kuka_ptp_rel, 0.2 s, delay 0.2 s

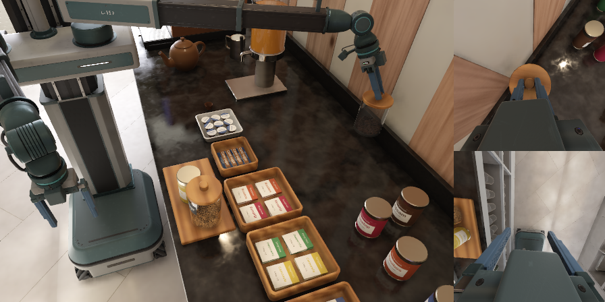R joints -20 117 178 0 -90 20, 705 67 183, 0 0 -100, 0 -100 0, 80. L joints 63 236 229 13 -63 -26, 538 1017 214, 39 32 -87, 64 -77 0, 22. Torso joints 833. Camera 1242 268 828, -68 22 -70, 31 95 0

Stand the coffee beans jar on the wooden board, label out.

L: PTP_REL {A1 -1.15, A2 -13.3, A3 -13.2, A4 -2.15, A5 0.83, A6 4.60}
L: GRIP(0.0)
